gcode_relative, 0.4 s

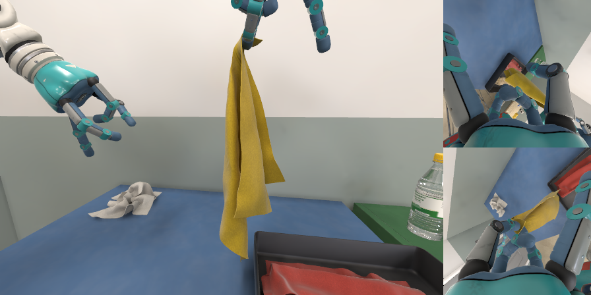R 431 -2 417, 45 25 -86, -89 12 -43, 0, tips 0 -3 119, 98 0 106, 0 9 124, 17 0 79. L 463 225 288, 32 -64 -70, 94 12 32, 45, tips 0 29 123, 98 0 107, 0 -29 123, 17 0 79. Base. Head 6 12. Camera 169 9 315, 97 10 -20, 10 -99 0

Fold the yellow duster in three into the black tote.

T1 G91 G1 X0.0 Y0.0 Z0.0 A0.0 B0.0 C0.0 S0.3
T2 G91 G1 X0.0 Y0.0 Z0.0 A0.0 B0.0 C0.0 S45.9
